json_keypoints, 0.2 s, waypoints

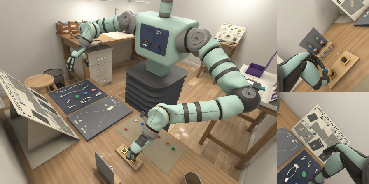R 413 -216 219, 0 0 -100, 100 0 0, 81, tips 13 -10 103, 18 89 104, 3 90 105. L 471 286 47, 0 0 -100, -100 0 0, 3, tips 15 -27 91, 16 -48 92, 5 -38 55. Base. Camera 727 472 582, -63 -52 -57, -69 72 10
{"right": {"points": [413.7, -216.6, 339.0, 363.1, -216.5, 219.1, 463.7, -216.5, 218.9], "thumb": [12.7, -10.3, 103.3], "index": [17.8, 89.0, 104.3], "middle": [3.4, 89.6, 105.3]}, "left": {"points": [471.1, 286.1, 166.9, 459.6, 286.0, 46.9, 482.7, 285.9, 46.9], "thumb": [14.6, -27.0, 90.6], "index": [15.5, -47.7, 92.0], "middle": [5.4, -37.8, 54.5]}, "base": [0.0, 0.0, 0.000]}

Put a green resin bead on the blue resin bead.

{"right": {"points": [413.9, -216.5, 339.0, 363.2, -216.4, 219.1, 463.8, -216.5, 218.8], "thumb": [12.6, -10.3, 103.3]}, "left": {"points": [471.1, 286.3, 167.4, 458.3, 286.1, 47.4, 484.0, 286.0, 47.4], "thumb": [14.7, -25.5, 90.5], "index": [15.5, -49.7, 92.0], "middle": [5.4, -37.3, 54.9]}}
